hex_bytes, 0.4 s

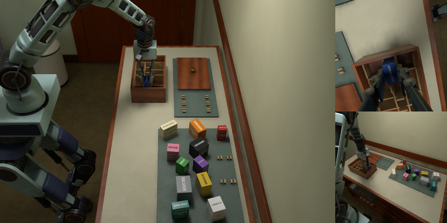R -89 954 1171, 0 100 1, -100 0 0, 25. Base. Camera 1077, 0 71 71, 100 -1 0

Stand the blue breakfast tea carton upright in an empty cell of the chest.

8038018D1800800800E60800800800
